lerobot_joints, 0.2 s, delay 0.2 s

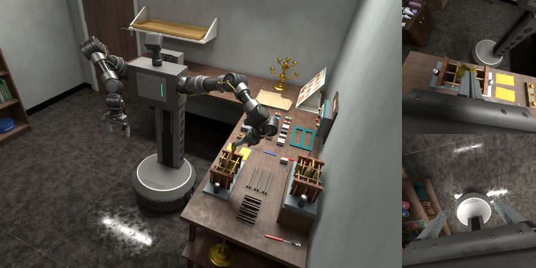R joints 133 -4 -134 110 -34 27 -159, 456 -35 163, 0 0 -100, 0 -100 0, 110. L joints -38 129 -23 57 -48 101 -9, 378 651 260, -2 -67 -74, -100 4 -2, 2. Torso joints 654. Base. Camera 1433 819 1063, -77 -27 -58, -37 93 6
{"right_j1.pos": 132.7, "right_j2.pos": -4.3, "right_j3.pos": -133.6, "right_j4.pos": 109.7, "right_j5.pos": -33.9, "right_j6.pos": 26.9, "right_j7.pos": -159.3, "right_grip.pos": 100, "left_j1.pos": -38.4, "left_j2.pos": 129.2, "left_j3.pos": -23.2, "left_j4.pos": 56.8, "left_j5.pos": -47.6, "left_j6.pos": 101.2, "left_j7.pos": -9.0, "left_grip.pos": 2, "t1.pos": 654.5, "forward.pos": 0.0, "left.pos": 0.0, "turn_left.pos": 0.0}

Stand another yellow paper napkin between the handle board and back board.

{"right_j1.pos": 132.7, "right_j2.pos": -4.3, "right_j3.pos": -133.6, "right_j4.pos": 109.8, "right_j5.pos": -33.9, "right_j6.pos": 26.8, "right_j7.pos": -159.3, "right_grip.pos": 100, "left_j1.pos": -35.4, "left_j2.pos": 129.1, "left_j3.pos": -21.4, "left_j4.pos": 60.9, "left_j5.pos": -50.8, "left_j6.pos": 95.4, "left_j7.pos": -10.2, "left_grip.pos": 5, "t1.pos": 654.5, "forward.pos": 0.0, "left.pos": 0.0, "turn_left.pos": 0.0}
